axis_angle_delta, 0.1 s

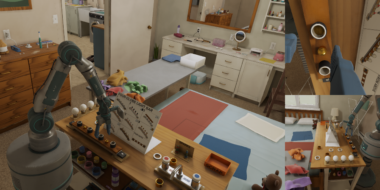R 396 -154 904, 10 -4 -99, 93 -35 11, 70. Base. Camera -485 -1060 1863, 72 52 -46, 62 -78 7

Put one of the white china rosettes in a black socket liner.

position: 2.5 5.5 0.4; rotation: -0.01 -0.04 1.00 11.0
